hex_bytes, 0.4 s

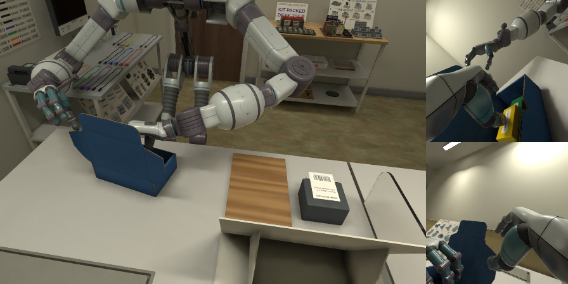R -423 460 687, 61 53 -59, 3 -76 -65, 68, tips 22 14 153, 30 102 155, 6 102 155. L -275 594 702, -56 79 -24, 82 56 -6, 64, tips 20 -18 153, 30 -102 155, 6 -102 154. Base. Camera 681, 2 61 79, 100 -3 0

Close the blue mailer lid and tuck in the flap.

8688498BB81581B81B6E3800800800800800800800800800800800800800800800507812831802800800800800800800800800800
